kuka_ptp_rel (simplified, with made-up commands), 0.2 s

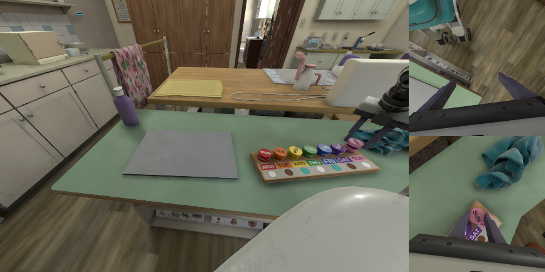R joints 94 119 -82 89 -102 94 51, 167 -745 1011, 3 -22 -98, -99 -12 0, 44. L joints 130 55 -97 105 120 -109 53, 380 270 1180, 0 0 -100, 0 100 0, 128. Torso joints 384. Head -32 40. Camera 142 -45 1363, 65 -40 -64, -52 -85 0

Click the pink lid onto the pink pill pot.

R: PTP_REL {A1 0.33, A2 0.13, A3 -0.67, A4 -0.13, A5 -0.15, A6 -0.44, A7 -0.19}
R: GRIP(38.9)
L: PTP_REL {A1 -0.02, A2 0.06, A3 -0.02, A4 0.11, A5 -0.03, A6 0.06, A7 0.03}
